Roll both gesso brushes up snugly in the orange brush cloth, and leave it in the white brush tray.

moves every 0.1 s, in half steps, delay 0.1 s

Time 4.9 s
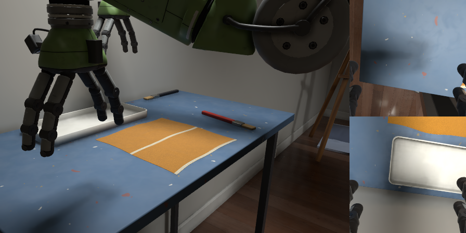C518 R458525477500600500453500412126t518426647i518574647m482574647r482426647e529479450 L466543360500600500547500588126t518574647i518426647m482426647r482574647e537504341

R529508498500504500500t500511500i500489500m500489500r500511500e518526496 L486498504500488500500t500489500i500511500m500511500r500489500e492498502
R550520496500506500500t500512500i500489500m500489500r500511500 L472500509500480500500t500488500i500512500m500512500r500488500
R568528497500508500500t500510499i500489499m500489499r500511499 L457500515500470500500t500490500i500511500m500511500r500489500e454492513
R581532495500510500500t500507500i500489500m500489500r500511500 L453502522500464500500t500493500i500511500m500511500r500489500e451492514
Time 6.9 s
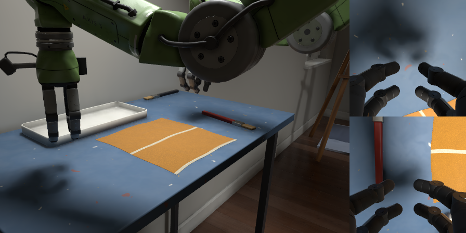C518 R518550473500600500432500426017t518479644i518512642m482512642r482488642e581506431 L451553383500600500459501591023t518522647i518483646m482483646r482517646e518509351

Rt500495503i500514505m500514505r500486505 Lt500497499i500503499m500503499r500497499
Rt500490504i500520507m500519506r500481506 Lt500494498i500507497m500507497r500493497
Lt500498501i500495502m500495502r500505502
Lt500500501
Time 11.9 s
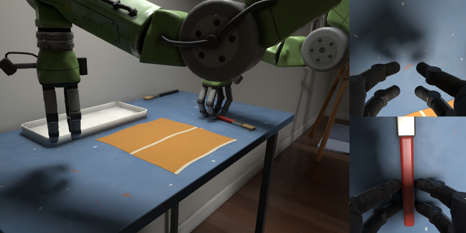C518 R535571478500600500425501434018t518485646i518518646m482518646r482481646e589515424 L451553383500600500459500591021t518519647i518482647m482482647r482518647e518508351

Rt500504500i500496500m500496500r500505500
Rt500499500i500501500m500496500r500505500
Ri500501500m500501500r500505500
Rt500501500i500499500m500499500r500501500
Rt500507498i500491497m500492497r500508497
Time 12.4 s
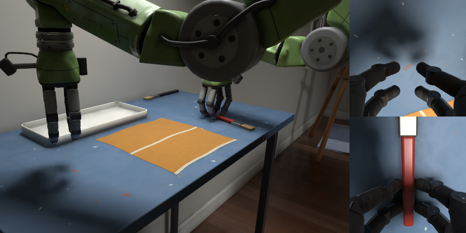C518 R535571478500600500425500434017t518485647i518518646m482516647r482485647e589515424 L451553383500600500459500591021t518519647i518482647m482482647r482518647e518508351

Rt500512496i500484494m500484494r500515494
Rt500515494i500479492m500479491r500520491
R502494497t500514494i500481492m500481492
R502476497
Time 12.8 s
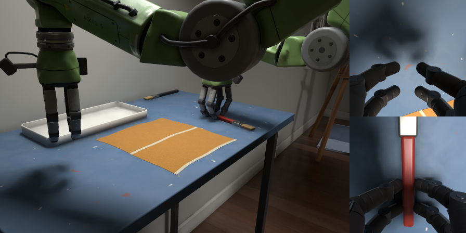C518 R535571478501600500425501434012t518487646i518515646m482514646r482487646e589515424 L451553383500600500459501591021t518519647i518482647m482482647r482518647e518508351

R501458498
R503452499
R503460499
hold
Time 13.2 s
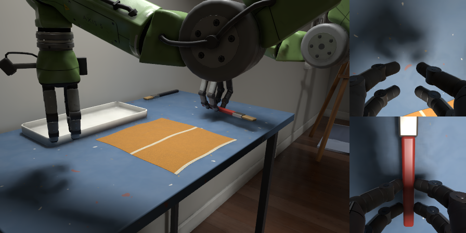C518 R535565478500600500425500434012t518488646i518515646m482514646r482487646e589514424 L451553383500600500459501591021t518519647i518482647m482482647r482518647e519508351

R500494500
hold
hold
R487500490500490500500
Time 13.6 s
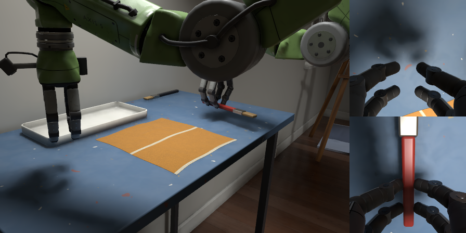C518 R535562478501600500425500434012t518488646i518515646m482514646r482487646e589513425 L451553383500600500459501591021t518519647i518482647m482482647r482518647e519508351

R474498481500478500500
R462496474500470500500
R454496472499466502500
R452498471499464502500
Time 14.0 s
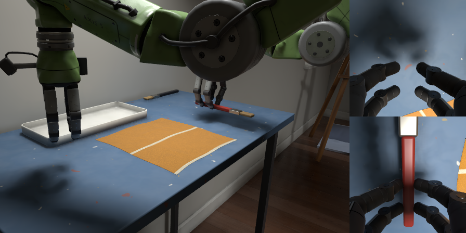C518 R529562474501600500437501422012t518488646i518515646m482514646r482487646e588513426 L451553383500600500459501591021t518519647i518482647m482482647r482518647e519508351

R452498471499462502500
R453496469500462500500
R453496469500464500500
R455496470499464502500
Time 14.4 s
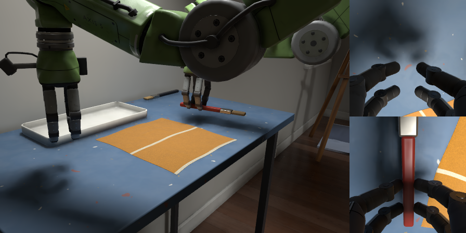C518 R518561468501600500461501408012t518488646i518515646m482514646r482487646e584512429 L451553383500600500459501591021t518519647i518482647m482482647r482518647e519508351

R454496472499464502500
R456498468499464502500
R457496467499464502500
R461496467499464502500
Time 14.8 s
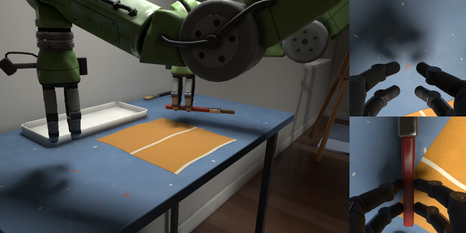C518 R508561462501600500487500401012t518488646i518515646m482514646r482487646e578512431 L451553383500600500459501591021t518519647i518482647m482482647r482518647e519508351

R462496465500464500500
R464498461500464500500
R467498461499462502500
R469498457499462502500
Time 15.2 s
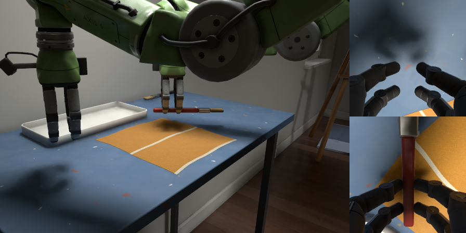C518 R500561454501600500513500401012t518488646i518515646m482514646r482487646e573511432 L451553383500600500459501591021t518519647i518482647m482482647r482518647e519508351

R472498456499464502500
R473498455499464502500
R473500455500464500500
R473498455500464500500
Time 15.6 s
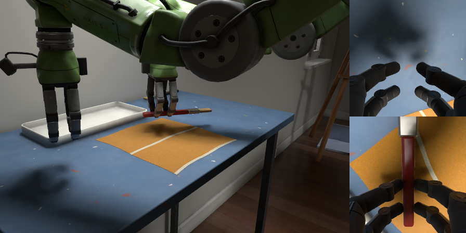C518 R493561445500600500540500408012t518488646i518515646m482514646r482487646e569510431 L451553383500600500459501591021t518519647i518482647m482482647r482518647e519508351

R476498457500464500500
R478500462499464502500
R480500466499464502500
R484502471497464501500
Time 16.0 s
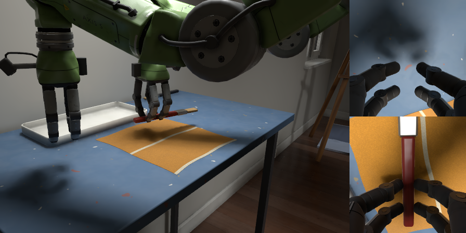C518 R488561436500600500563500422012t518488646i518515646m482514646r482487646e564509430 L451553383500600500459501591021t518519647i518482647m482482647r482518647e519508351

R485506473500466500500
R483524470500478500500
R484540468500490500500
R488544480
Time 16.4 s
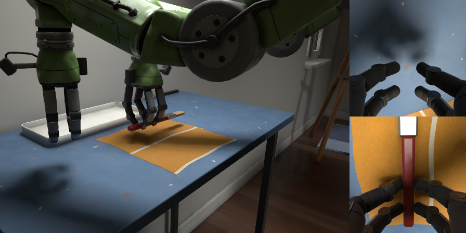C518 R484563431501600500577500436012t518488646i518515646m482514646r482487646e561508429 L451553383500600500459500591021t518519647i518482647m482482647r482518647e519508351

R497536494499500502500
R503520499
hold
hold
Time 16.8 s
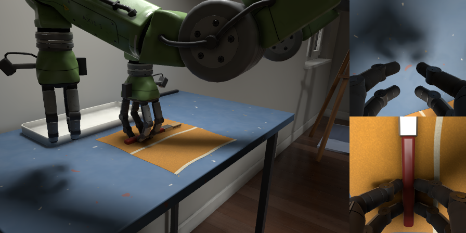C518 R482571428501600500577499437012t518488646i518515646m482514646r482487646e559511428 L451553383500600500459500591021t518519647i518482647m482482647r482518647e519508351

hold
hold
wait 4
R504496500t500507497i500490496m500490496r500510496
R503492499t500499500i500499500m500499500r500501500
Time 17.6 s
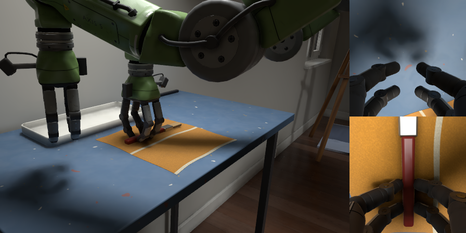C518 R483571428500600500577500437012t518488646i518515646m482514646r482487646e560511428 L451553383500600500459500591021t518519647i518482647m482482647r482518647e519508351

R502476501i500501500m500501500r500499500
R503456506t500499500i500502500m500501500r500498500
R507448536t500499500i500502500m500502500r500498500
R511452570t500497500i500502500m500502500r500498500
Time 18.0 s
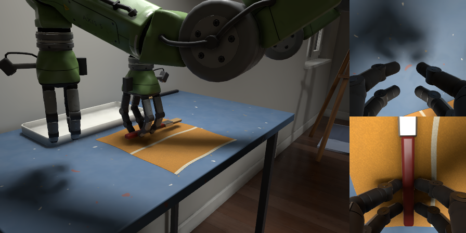C518 R483566429500600500577500437016t518486647i518517646m482516646r482485647e560509428 L451553383500600500459500591021t518519647i518482647m482482647r482518647e519508351

R515470600t500490500i500508500m500509500r500492500
R518490616t500486500i500514500m500514500r500487500
R517498620t500482500i500518500m500518500r500482500
R516500622t500482500i500519500m500519500r500481500
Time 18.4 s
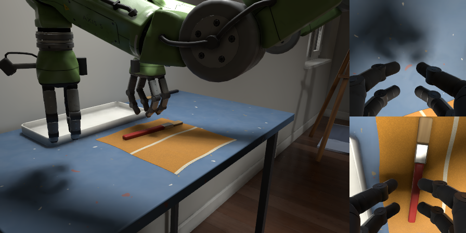C518 R485560448500600499577499437031t518477647i518524647m482523646r482479647e560507433 L451553383500600500459500591021t518519647i518482647m482482647r482518647e519508351

R517500620t500482500i500519500m500519500r500480500
R517500620t500486500i500514500m500514500r500485500
R517498620i500508500r500490500
R517500620e479476550
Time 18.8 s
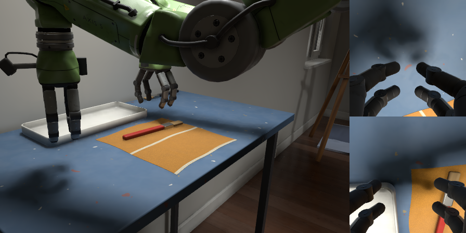C518 R489560473500600499577499437074t518456647i518545647m482545647r482457647e558505441 L451553383500600500459500591021t518519647i518482647m482482647r482518647e519508351

R517500620
R516500619
R516500619502498501500
R516498619
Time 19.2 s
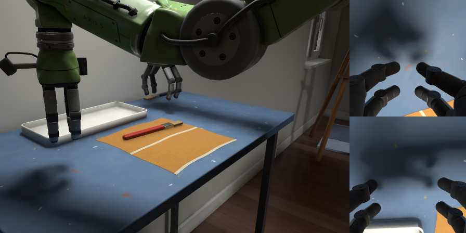C518 R492560496501600499577499437080t518452647i518548647m482548647r482452647e553500453 L451553383500600500459501591021t518519647i518482647m482482647r482518647e519508351

R517498620
R516498615
R514498602
R513496587
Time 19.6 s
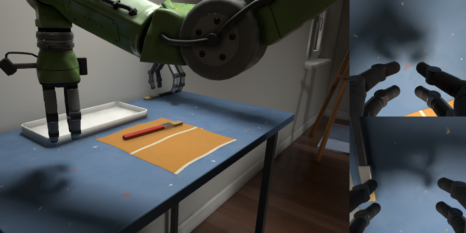C518 R496560524500600499578499438080t518452647i518548647m482548647r482452647e548493469 L451553383500600500459500591021t518519647i518482647m482482647r482518647e519508351

R510496568
R505498549
R504498525
hold
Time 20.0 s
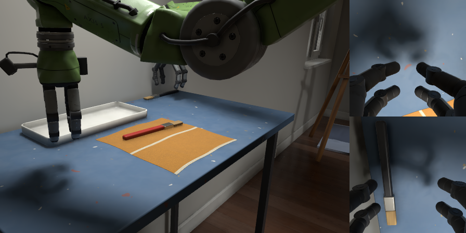C518 R498560539500600499578499437080t518452647i518548647m482548647r482452647e545486480 L451553383500600500459501591021t518519647i518482647m482482647r482518647e519508350

hold
hold
hold
hold
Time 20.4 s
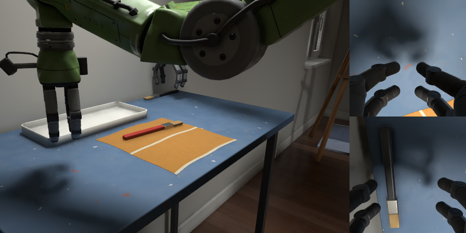C518 R498560541500600499578499437080t518452647i518548647m482548647r482452647e545485481 L451553383500600500459501591021t518519647i518482647m482482647r482518647e519508351

R500498496
hold
hold
hold
R498510499
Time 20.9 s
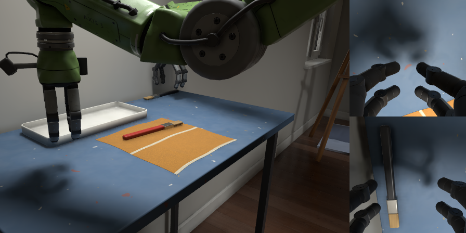C518 R498560541500600499578499437080t518452647i518548647m482548647r482452647e545485481 L451553383500600500459501591021t518519647i518482647m482482647r482518647e519508351

R497526501502498501500
R497538501
R500540500
R500534500
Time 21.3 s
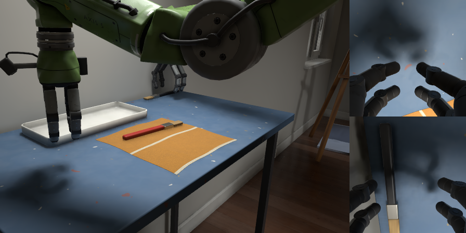C518 R497566541500600500579500438080t518452647i518548647m482548647r482452647e543485482 L451553383500600500459501591021t518519647i518482647m482482647r482518647e519508350

R501524498
R502510497
hold
hold
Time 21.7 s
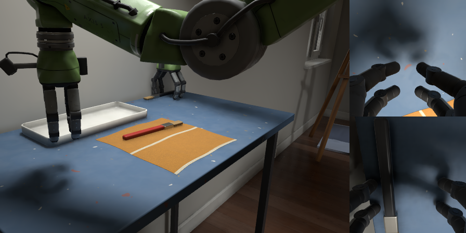C518 R497571542500600500579500438080t518452647i518548647m482548647r482452647e542485484 L451553383500600500459501591021t518519647i518482647m482482647r482518647e519508351

hold
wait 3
Rt500505500i500495500m500495500r500505500
hold
Rm500495500
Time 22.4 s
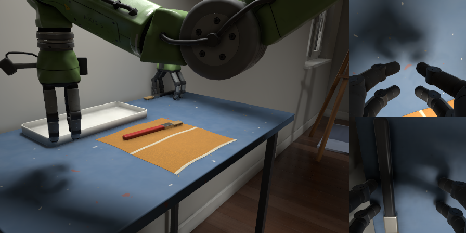C518 R497571542500600500579500438080t518452647i518548647m482548647r482452647e542485483 L451553383500600500459501591021t518519647i518482647m482482647r482518647e519508350

Rt500503500i500495500m500495500r500505500
Rt500504500i500495500m500495500r500505500
Rt500504500i500495500m500495500r500505500
Rt500504500i500495500m500495500r500505500
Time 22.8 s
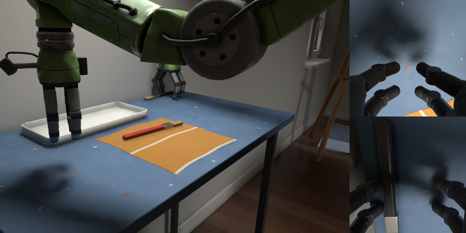C518 R497571542500600500579500438067t518458647i518542647m482541647r482459647e542485483 L451553383500600500459501591021t518519647i518482647m482482647r482518647e519508350

Rt500505500i500495500m500495500r500505500
Rt500505500i500495500m500495500r500505500
Rt500505500i500495500m500495500r500505500
Rt500505500i500495500m500495500r500505500
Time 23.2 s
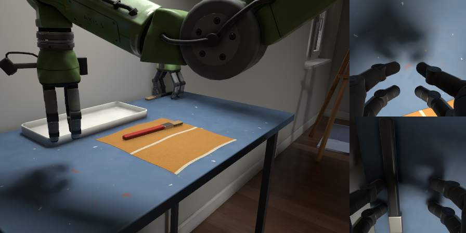C518 R497571542500600500579500438057t518464647i518536647m482536647r482464647e542485483 L451553383500600500459501591021t518519647i518482647m482482647r482518647e519508350

Rt500505500i500495500m500495500r500505500
Rt500506500i500495500m500495500r500505500
Rt500506500i500495500m500495500r500506500
Rt500506500i500495500m500495500r500506500
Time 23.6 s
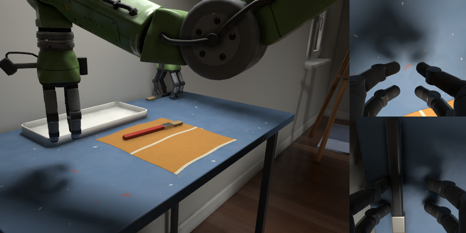C518 R497571542500600500579500438045t518470647i518531647m482530647r482469647e542485483 L451553383500600500459501591021t518519647i518482647m482482647r482518647e519508350

Rt500506500i500495500m500495500r500506500
Rt500506500i500495500m500495500r500506500
Rt500506500i500495500m500495500r500506500
Rt500506500i500495500m500495500r500506500
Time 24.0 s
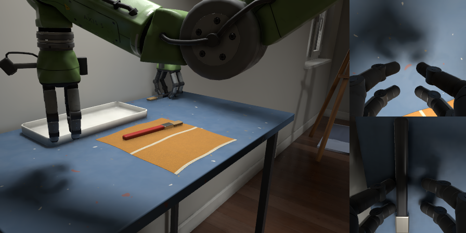C518 R497571542500600500579500438033t518477647i518526647m482525647r482476647e542485483 L451553383500600500459501591021t518519647i518482647m482482647r482518647e519508350

Rt500506500i500495500m500495500r500506500
Rt500506500i500495500m500495500r500506500
Rt500506500i500495500m500495500r500506500
Rt500506500i500495500m500495500r500506500
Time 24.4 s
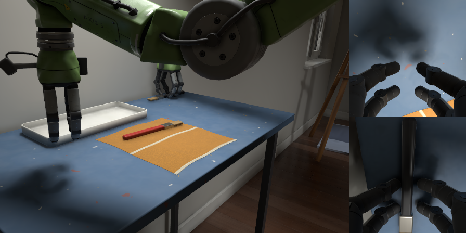C518 R497571542500600500579500438020t518484647i518520647m482519647r482482647e542485483 L451553383500600500459501591021t518519647i518482647m482482647r482518647e519508350

Rt500506500i500494500m500495500r500506500
Rt500502499i500498499m500499499r500502499
Rt500506496i500490496m500491496r500509496
Rt500511494i500483493m500484493r500516493
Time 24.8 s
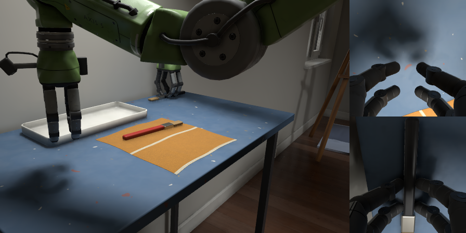C518 R497571542500600500579500438014t518488648i518518647m482516647r482486647e542485483 L451553383500600500459501591021t518519647i518482647m482482647r482518647e519508350

Rt500515493i500478491m500479491r500520491
Ri500479491
hold
Rm500481492r500519491
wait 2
R505478496
R508458493
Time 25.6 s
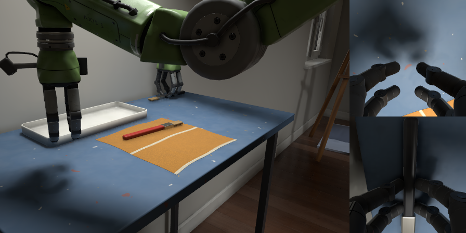C518 R497571542500600500579500438012t518489646i518516646m482515646r482487646e542485483 L451553383500600500459501591021t518519647i518482647m482482647r482518647e519508350

R510450490
R510452490
R507468492
hold
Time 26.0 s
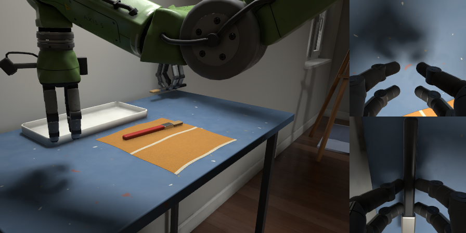C518 R498562541499600500579501438012t518489646i518516646m482515646r482487646e546487480 L451553383500600500459501591021t518519647i518482647m482482647r482518647e519508351

hold
hold
hold
R502496464
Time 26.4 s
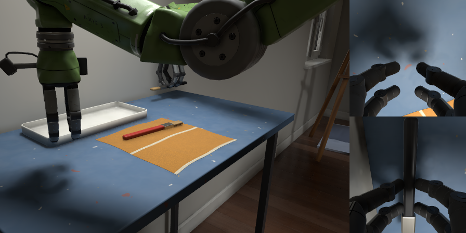C518 R498561541500600500579500438012t518489646i518516646m482515646r482487646e546487480 L451553383500600499459501591021t518519647i518482647m482482647r482518647e519508351

R503496426
R503498394
R501498376
R501498368
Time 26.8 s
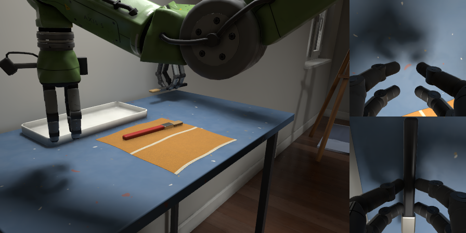C518 R498561528500600501579501438012t518489646i518516646m482515646r482487646e550494469 L451553383500600499459501591021t518519647i518482647m482482647r482518647e519508351

R501498368
R500500369
R501500368
R503500369497498498500
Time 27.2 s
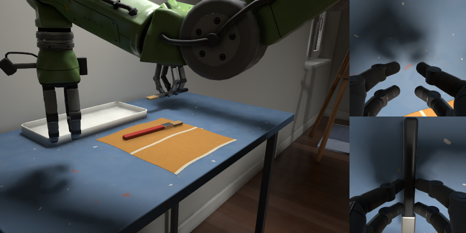C518 R498561501499600501579501438012t518489646i518516646m482515646r482487646e558503451 L451553383500600500459501591021t518519647i518482647m482482647r482518647e519508351

R503500369
R500498369
R500498369
R500500369
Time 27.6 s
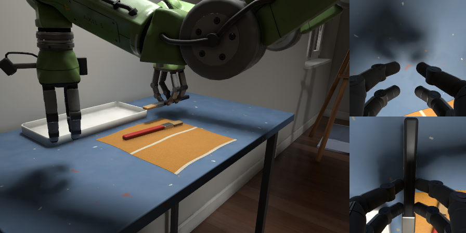C518 R498560473500600501579500439012t518489646i518516646m482515646r482487646e566506438 L451553383500600500459501591021t518519647i518482647m482482647r482518647e519508351

R502500370
R502500370
R504506376
R504526403
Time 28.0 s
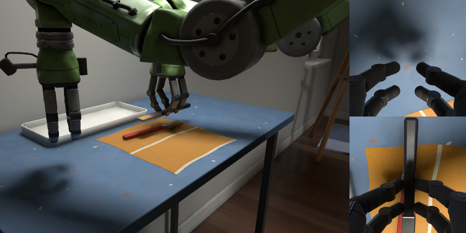C518 R498560450500600501579500439012t518489646i518516646m482515646r482487646e573508431 L451553383500600500459501591021t518519647i518482647m482482647r482518647e519508351

R502544435
R501546466
R502538488
R503522499
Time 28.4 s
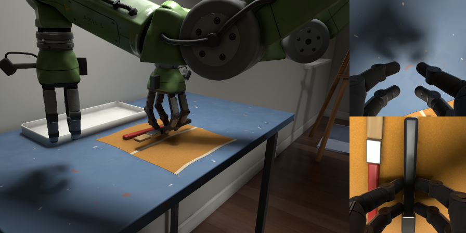C518 R498567432501600500579500439012t518489646i518516646m482515646r482487646e574512428 L451553383500600500459500591021t518519647i518482647m482482647r482518647e519508351

hold
hold
hold
hold
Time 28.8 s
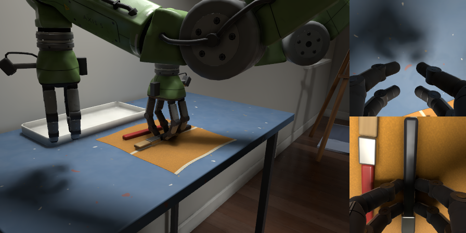C518 R498571431500600500579499439012t518489646i518516646m482515646r482487646e575513428 L451553383500600500459500591021t518519647i518482647m482482647r482518647e519508351

hold
R502500501
R501502503
hold
hold
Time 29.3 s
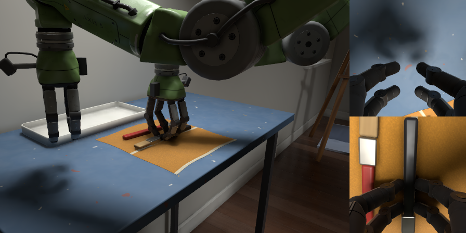C518 R498571432500600500579499439012t518489646i518516646m482515646r482487646e575513428 L451553383500600500459501591021t518519647i518482647m482482647r482518647e519508351

R503498499
hold
Rt500507497i500489496m500490496r500510496
Rt500499500i500499500m500499500r500501500
Ri500501500m500501500r500499500
Rt500499500i500502500m500501500r500499500
Rt500499500i500502500m500502500r500498500
Rt500498500i500502500m500502500r500498500
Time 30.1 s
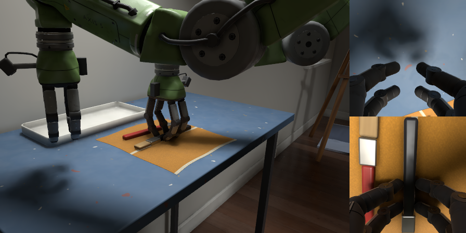C518 R498571432500600500579499439016t518487647i518518647m482517647r482485647e575513428 L451553383500600500459501591021t518519647i518482647m482482647r482518647e519508351

Rt500490500i500508500m500509500r500491500
Rt500488500i500509500m500509500r500490500
Ri500506500m500506500
Ri500501500
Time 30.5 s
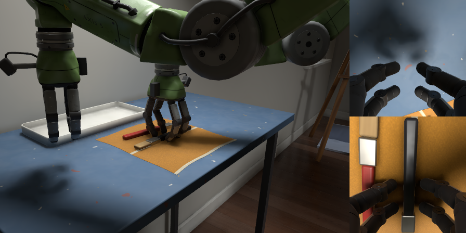C518 R498571432500600500579500439033t518477647i518526647m482524647r482477647e575513428 L451553383500600500459500591021t518519647i518482647m482482647r482518647e519508351

Rt500499500
hold
R502486501
R499464502
R490458513502506501500
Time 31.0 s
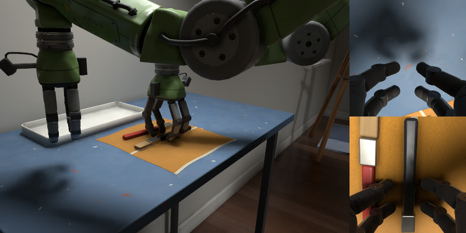C518 R498570432500600500579500439035t518474647i518526647m482525647r482474647e575512428 L451553383500600500459501591021t518519647i518482647m482482647r482518647e519508351

R474468534500516500500
R463490546500522500500
R461512549500522500500
R471528534500516500500
